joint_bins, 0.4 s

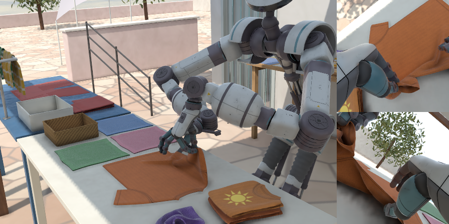R joints 87 40 -103 122 -24 -86 103, 669 -43 42, 64 0 -77, 77 0 64, 45, tips 21 25 153, 29 91 154, 6 91 155. L joints 78 38 -50 109 54 -103 52, 673 138 129, -40 0 -92, -92 0 40, 0, tips 20 -48 154, 30 -62 155, 4 -59 154. Torso joints 452. Base. Camera 1493 1371 747, -48 -82 -30, -85 52 -5

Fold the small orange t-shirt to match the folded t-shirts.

129 144 125 134 124 137 132 97 128 128 128 128 128 128 128 128 128 128 128 128 128 128 128 128 0 128 128 128 128 128 128 128 128 128 128 128 128 128
